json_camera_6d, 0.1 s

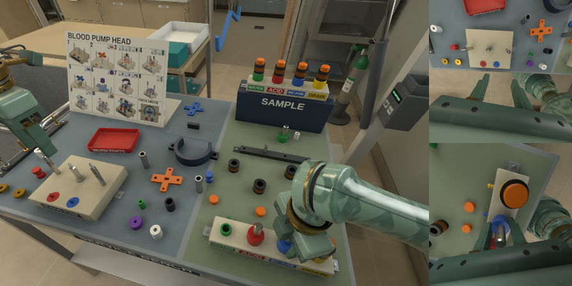R 154 211 440, 0 70 71, 22 70 -68, 35. L -336 4 396, 0 71 70, 91 30 -30, 47. Base. Head 5 45. Camera 1365, 0 -71 -71
{"right": {"position": [0.154, 0.211, 0.440], "rotation": [0.976, -0.152, 0.155, 0.217, 0.696, -0.684], "gripper": 0.035}, "left": {"position": [-0.336, 0.004, 0.396], "rotation": [0.425, -0.638, 0.642, 0.905, 0.298, -0.304], "gripper": 0.047}, "base": [0.000, 0.000, 0.000], "head": [0.086, 0.785]}

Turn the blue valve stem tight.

{"right": {"position": [0.154, 0.211, 0.440], "rotation": [0.983, 0.130, -0.127, -0.181, 0.701, -0.690], "gripper": 0.024}, "left": {"position": [-0.336, 0.004, 0.396], "rotation": [0.425, -0.638, 0.642, 0.905, 0.298, -0.303], "gripper": 0.047}, "base": [0.000, 0.000, 0.000], "head": [0.086, 0.785]}
